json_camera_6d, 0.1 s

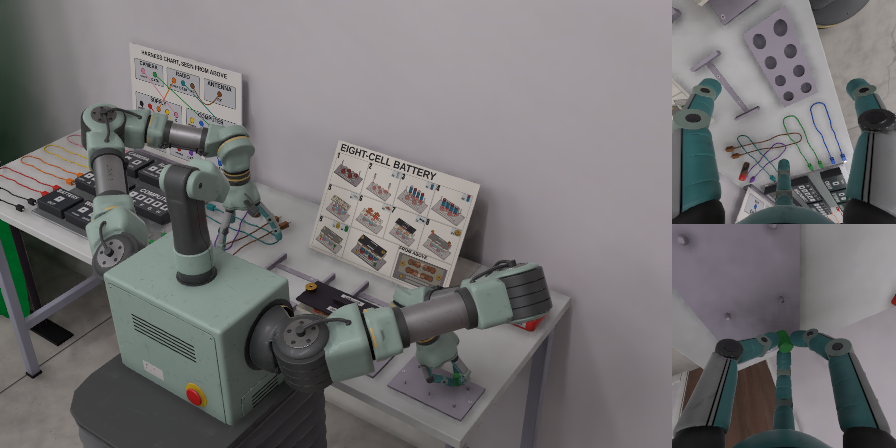R 253 322 1723, 46 68 58, 85 -52 -7, 15, tips 0 -15 146, 15 8 146, -12 7 146. L -218 25 1935, 3 84 54, -55 47 -69, 142, tips 0 82 146, 71 -41 147, -71 -41 147. Base. Camera 1263, -3 -84 -55
{"right": {"position": [0.253, 0.322, 1.723], "rotation": [-0.255, -0.521, 0.815, 0.850, -0.522, -0.067], "gripper": 0.015, "thumb": [0.000, -0.015, 0.146], "index": [0.015, 0.008, 0.146], "middle": [-0.012, 0.007, 0.146]}, "left": {"position": [-0.218, 0.025, 1.935], "rotation": [0.834, 0.278, -0.477, -0.551, 0.468, -0.691], "gripper": 0.142, "thumb": [0.000, 0.082, 0.146], "index": [0.071, -0.041, 0.147], "middle": [-0.071, -0.041, 0.147]}, "base": [0.000, 0.000, 0.000]}

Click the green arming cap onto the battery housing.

{"right": {"position": [0.217, 0.307, 1.709], "rotation": [-0.364, -0.489, 0.793, 0.841, -0.539, 0.054], "gripper": 0.000, "thumb": [0.000, -0.010, 0.144], "index": [0.009, 0.005, 0.143], "middle": [-0.005, 0.003, 0.143]}, "left": {"position": [-0.218, 0.025, 1.935], "rotation": [0.834, 0.277, -0.477, -0.551, 0.468, -0.691], "gripper": 0.142, "thumb": [0.000, 0.082, 0.147], "index": [0.071, -0.041, 0.146], "middle": [-0.071, -0.041, 0.147]}, "base": [0.000, 0.000, 0.000]}
